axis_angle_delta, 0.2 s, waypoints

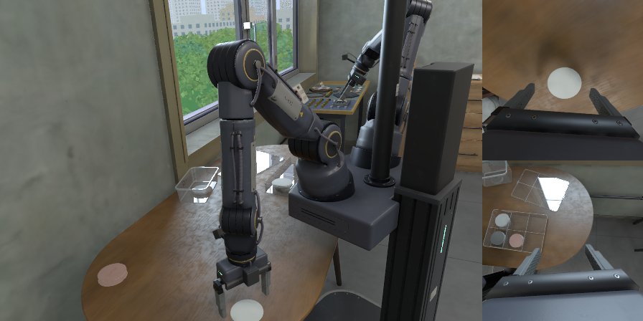R 397 -473 1064, 43 27 -86, 53 -84 0, 88. L 30 508 791, 0 1 -100, -18 -98 -1, 110. Base. Camera -460 919 1398, 70 -61 -37, -68 -73 -6

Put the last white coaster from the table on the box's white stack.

right position: 0.0 0.0 0.0
left position: 0.0 -0.4 -2.3
base: 0.0 0.0 0.0
